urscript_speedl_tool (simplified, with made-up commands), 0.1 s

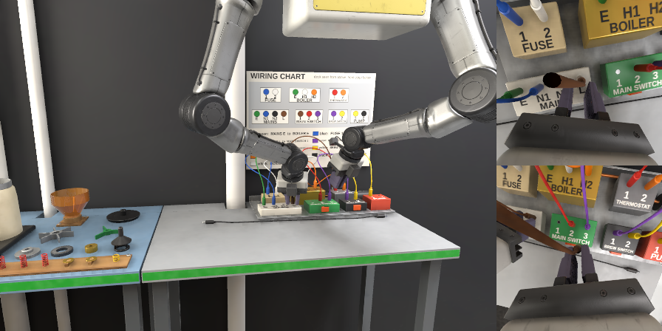R 293 247 1018, -23 88 41, 88 0 48, 11. L 151 309 1031, 9 88 47, 98 0 -20, 21. Base. Camera 368, 0 19 98, 100 0 0

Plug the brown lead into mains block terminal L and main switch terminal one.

right: speedl(in_tool([0.014, -0.048, 0.023, 0.00, 0.00, 0.00]), a=5)
right: rq_move(255)
left: speedl(in_tool([-0.075, -0.024, -0.157, 0.00, 0.00, 0.00]), a=5)
left: rq_move(199)
set_base([0.000, 0.000, 0.00])
